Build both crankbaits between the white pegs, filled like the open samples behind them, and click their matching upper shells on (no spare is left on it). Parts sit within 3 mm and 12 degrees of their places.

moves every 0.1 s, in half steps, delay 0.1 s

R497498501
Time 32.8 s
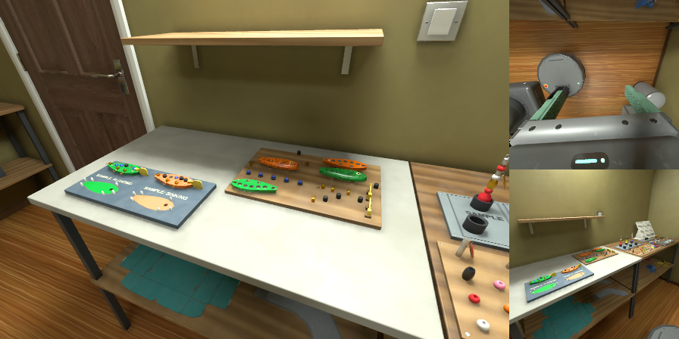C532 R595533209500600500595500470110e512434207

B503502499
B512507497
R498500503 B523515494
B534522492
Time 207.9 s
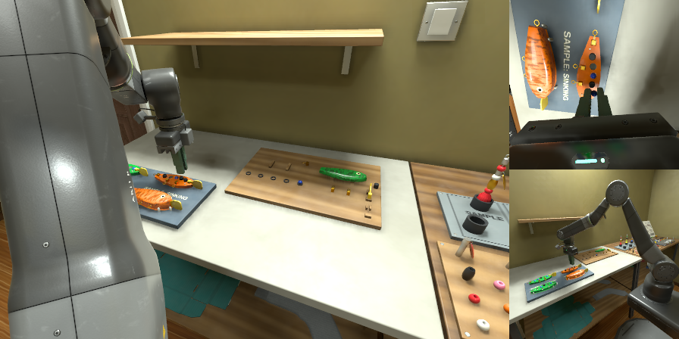C532 R440594397501600500516500599010e449490317

R368494501499494502500
R367494502499496502500
R368494501501496503500
R371494500502494501500
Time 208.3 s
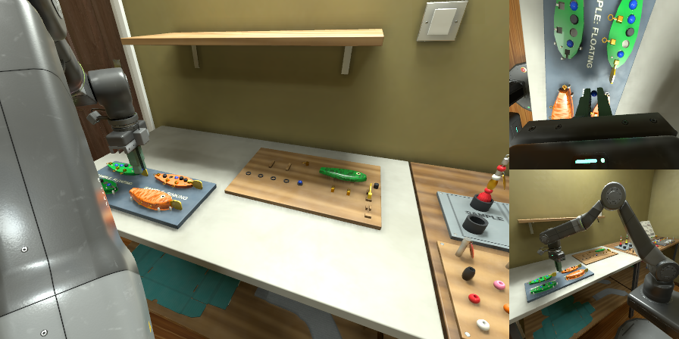C532 R410593397501600500512500599010e435496318

R377498501
R386506502499498502500
R413512500
R444514499
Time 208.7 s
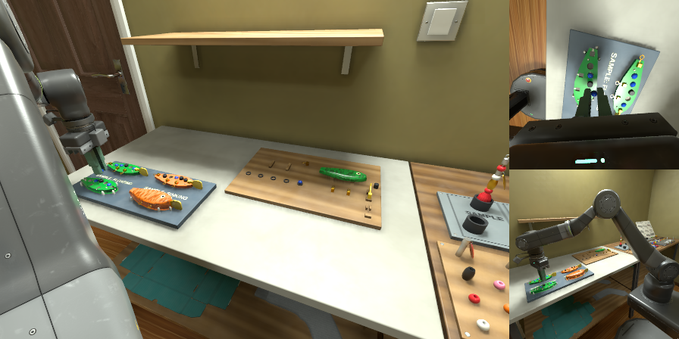C532 R384594398501600500510500600010e422505320

R473512498
R491508499502500501500
R500504500
hold
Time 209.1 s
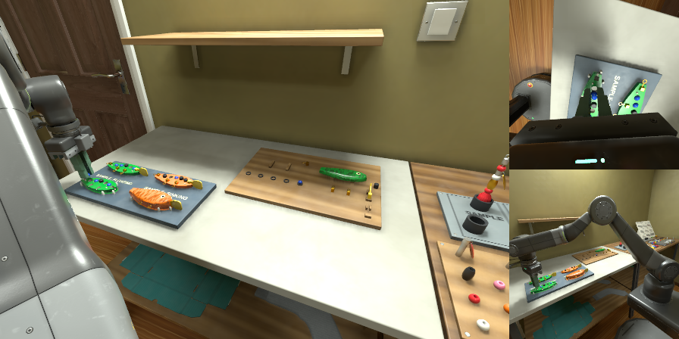C532 R378596398500600500510500600010e420507321

hold
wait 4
R504498498
hold
hold
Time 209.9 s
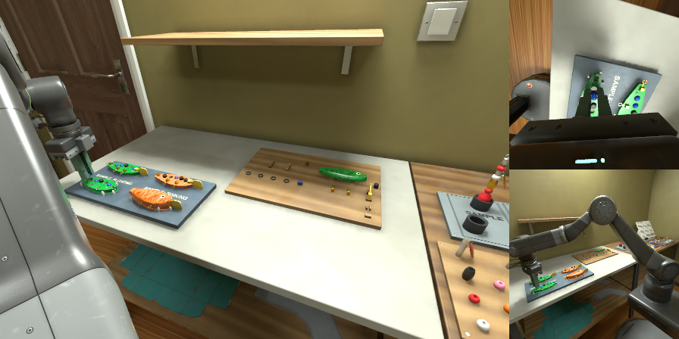C532 R379596398500600500510500600010e420506321

R501498498
hold
R501504498
R501512498
R501512498
R501510498
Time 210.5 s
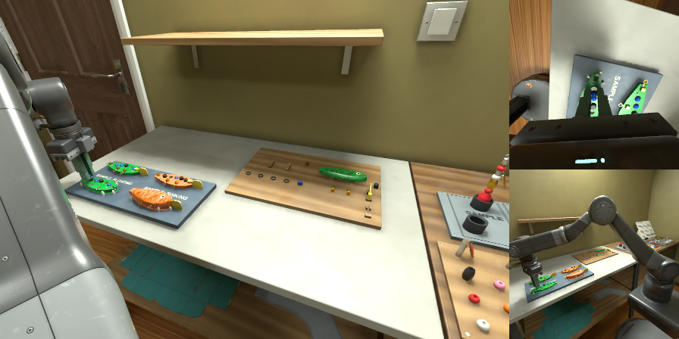C532 R379598398500600500510500600010e420507321

R501506498
R501504498
hold
hold
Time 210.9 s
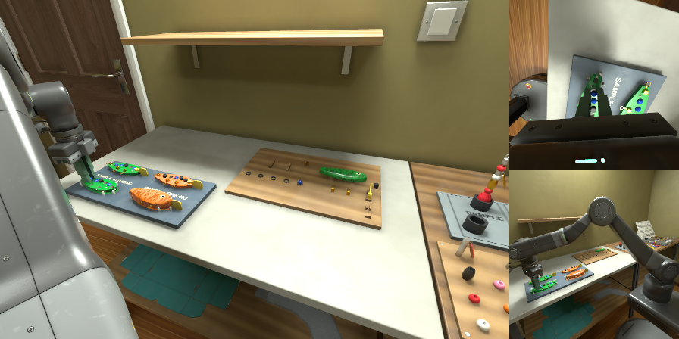C532 R379600398500600500510500600010e420508322

hold
R501498498500500500506
hold
hold
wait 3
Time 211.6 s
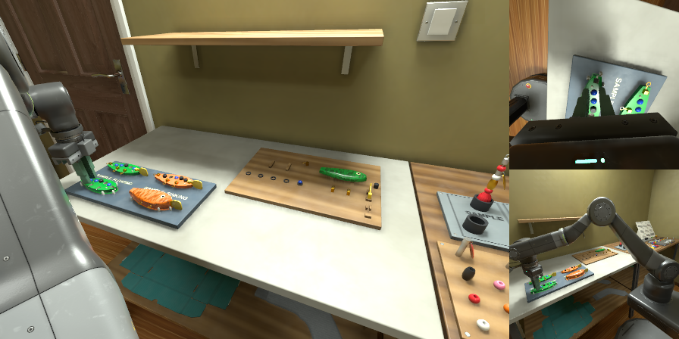C532 R379600398500600500510500600016e420508322

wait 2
R501490498
R506482499500500500503
R528472501
R556470504500502500500
R589476508500506500500
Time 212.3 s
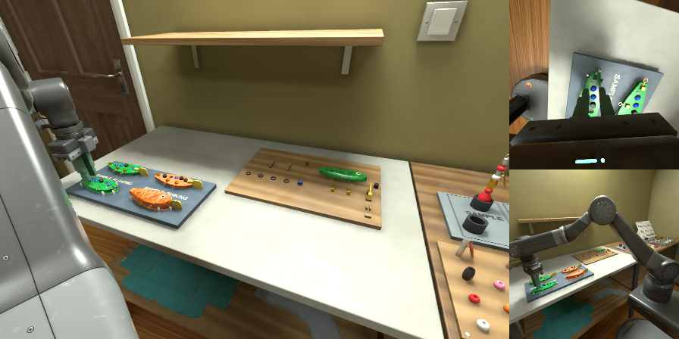C532 R383596399500600500510500599016e424504321

R616486510500508500500
R633494514500512500500
R637498514500516500500
R637498514500518500500
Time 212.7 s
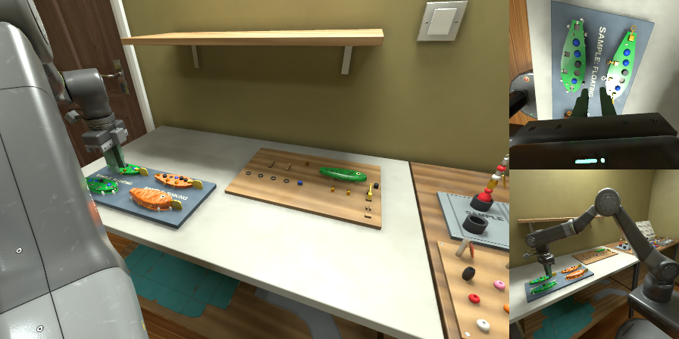C532 R408593402500600500518500598019e438497321

R635498513500518500500
R635500513501518498500
R637498514501518498500
R637498514501518498500
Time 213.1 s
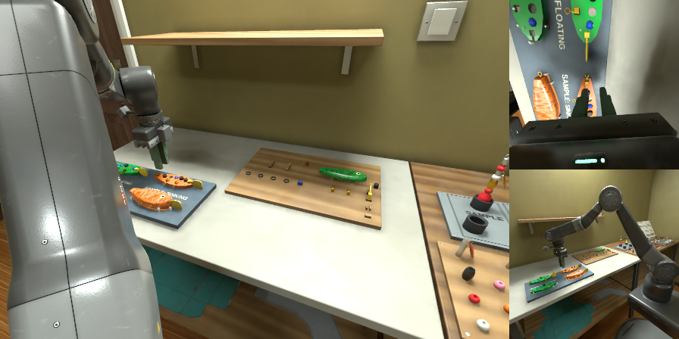C532 R438594405500600500531500595019e451494323

R637500514500518500500
R635498513500518500500
R635498513501518498500
R635498513501518498500
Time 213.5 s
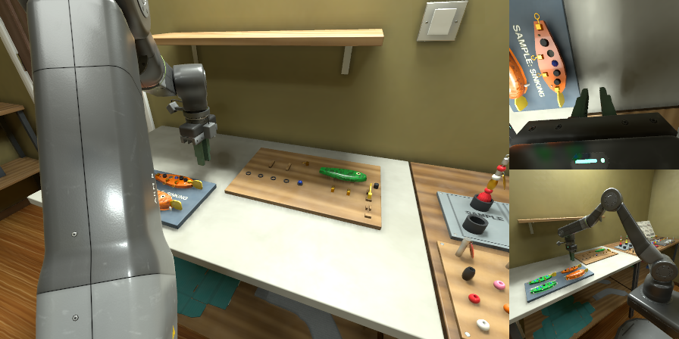C532 R469594409500600500544500590019e465494326

R637500514500518500500
R637500514498516499500
R637498514499516497500
R635498513501518498500
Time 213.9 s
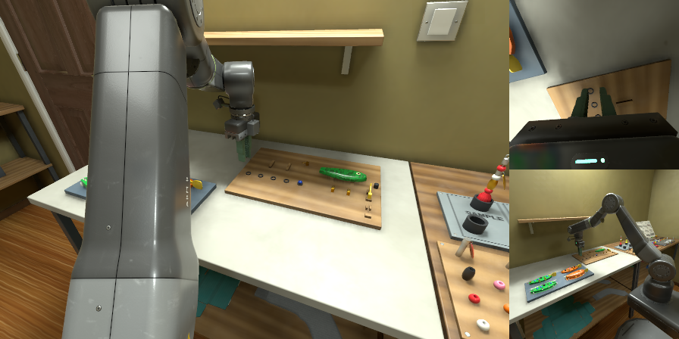C532 R499594412500600500555500583019e479499331

R635500513503518499500
R629504512500512500500
R618508512500508500500
R591514509
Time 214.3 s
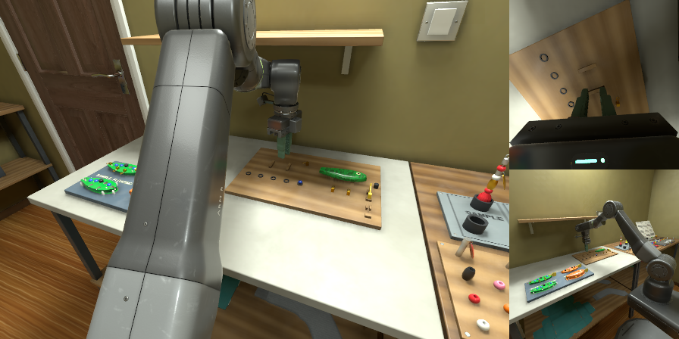C532 R528595416500600500564500577019e493507337

R561516505501502498500
R529514502
R509510501
hold
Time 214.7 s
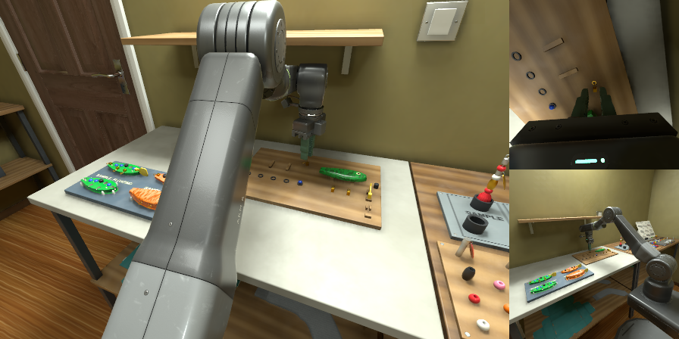C532 R540598417500600500566500576019e498511339

hold
hold
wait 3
R497500498
hold
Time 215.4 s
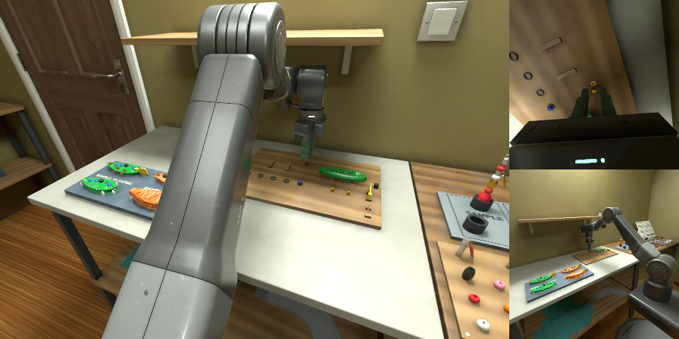C532 R539598417500600500566500576019e497511339

hold
hold
R501504498500496500500
R504512498500492500500
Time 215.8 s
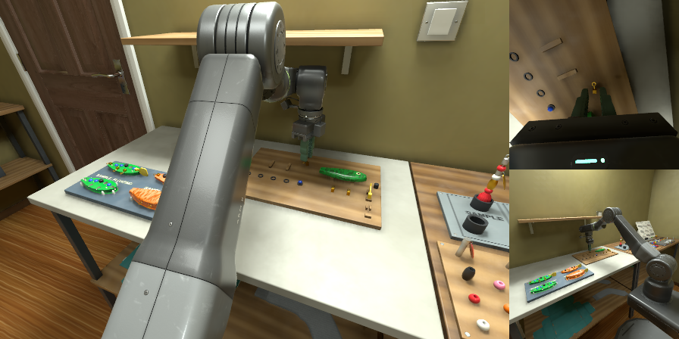C532 R539599417500600500565500576019e497511339

R502516497500494500500
R499514497
R498508499
R500504500
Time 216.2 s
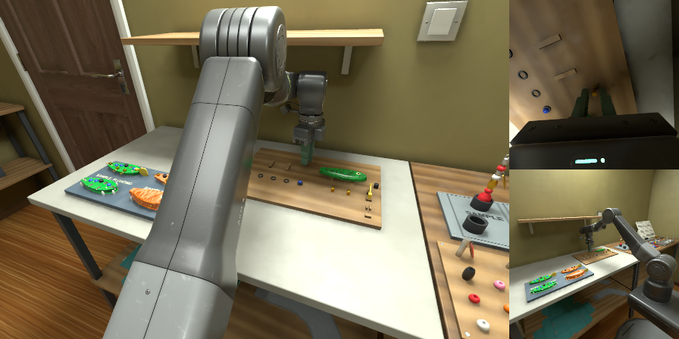C532 R539602417500600500562500578019e498512340

hold
hold
R499498497500500500480
hold
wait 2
